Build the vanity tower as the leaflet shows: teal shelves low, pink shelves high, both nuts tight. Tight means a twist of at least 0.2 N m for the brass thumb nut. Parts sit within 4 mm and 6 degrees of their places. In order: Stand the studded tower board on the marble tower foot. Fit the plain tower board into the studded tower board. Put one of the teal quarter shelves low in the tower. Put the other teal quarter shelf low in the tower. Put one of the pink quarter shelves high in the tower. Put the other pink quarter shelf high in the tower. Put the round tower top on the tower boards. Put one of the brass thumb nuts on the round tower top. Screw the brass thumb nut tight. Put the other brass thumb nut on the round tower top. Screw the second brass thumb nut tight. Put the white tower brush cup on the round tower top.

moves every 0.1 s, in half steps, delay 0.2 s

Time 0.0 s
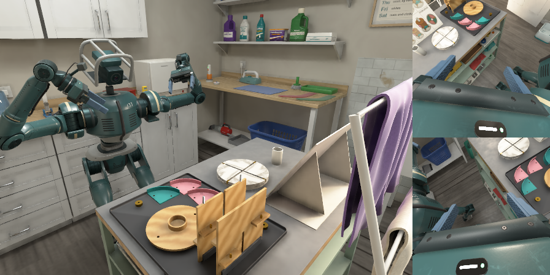C522 R405564478565567536543506410110e319583455 L467564565500563422405525520110e483590648

hold
R500498500 L500498500
R500490500e500490500 L500490500e500490500
R500480500e500480500 L500480500e502480498
R500470500e498470500 L500470500e504472497
R500464500e498462500 L500464500e502464498
R500454500e502456500 L500454500e495452505
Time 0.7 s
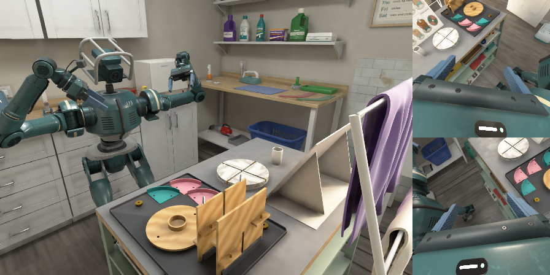C522 R405560478565567536543506410110e319579455 L467560565500563422405525520110e483586648

R500446500e504452501 L500446500e487438515
R500448500e504452501 L500448500e487440515
R500458500e502458500 L500456500e497456505
R500462500e500462500 L500462500e504464497
R500460500e500460500 L500460500e502460498
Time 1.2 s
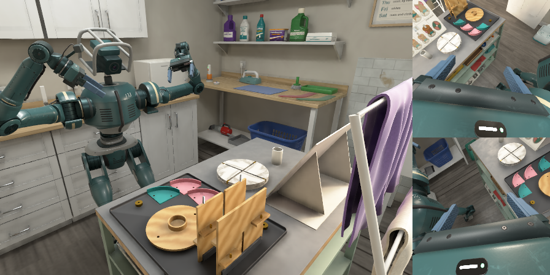C522 R405547478565567536543506410110e320567455 L467547565500563422405525520110e481572651

R500460500e498460500 L500460500e502460498
R500458500e500458500 L500458500e498458500
R500460500e500460500 L500460500e498458502
R500460500e500460500 L500460500e500460500
R500462500e500460500 L500460500e503464495
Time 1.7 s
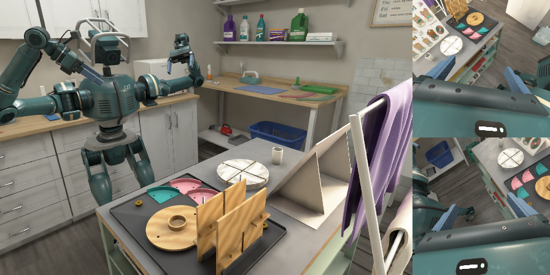C522 R405536478565567536543506410110e320556455 L467536565500563422405525520110e481562651

R500458500e500460500 L500458500e500458500
R500458500e500460500 L500460500e498458502
R500460500e500460500 L500460500e500460500
R500460500e500460500 L500460500e502460500
R500458500e500458500 L500458500e500458500
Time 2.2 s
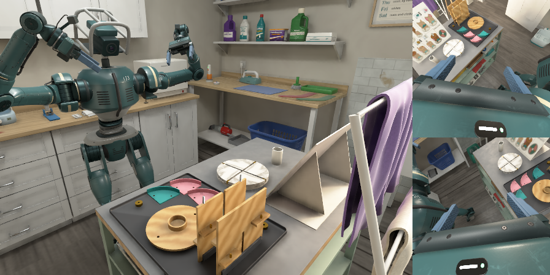C522 R405525478565567536543506410110e320546455 L467526565500563422405525520110e481551651

R500458500e500458500 L500458500e500458500
R500460500e500458500 L500460500e502460498
R500460500e498460500 L500460500e503462495
R500460500e498460500 L500460500e504462497
R500460500e500458500 L500460500e500458500
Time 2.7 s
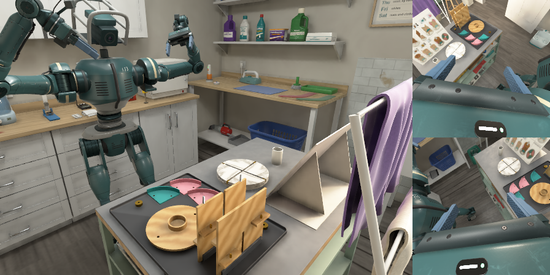C522 R405515478565567535543506410110e320535455 L467515565500563422405525520110e481540650

R500458500e500458500 L500458500e498456502
R500458500e500458500 L500458500e502460498
R500464500e498462500 L500464500e510470490
R502474500e494468499 L500474498e517482482
R500486500 L500484498e510490488
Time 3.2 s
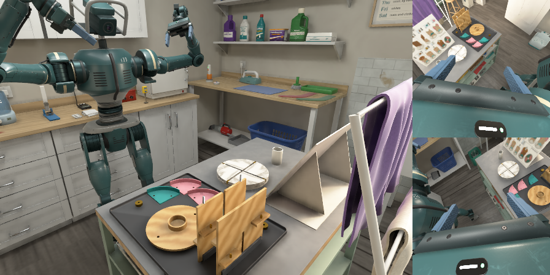C522 R405504478565567536543506410110e320524455 L467504565500563422405525520110e482530650

R500494500
hold
hold
hold
hold
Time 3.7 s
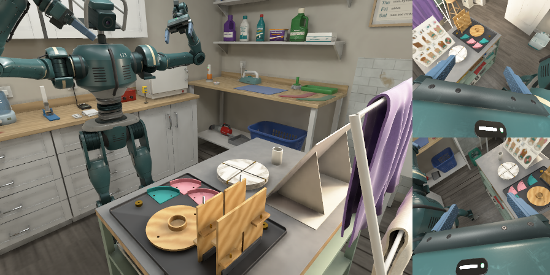C522 R405502478565567536543506410110e319522455 L467502565500563422405525520110e483529648

B501498503
B504494512
B509487524
B514481537
B519475547
B522472555
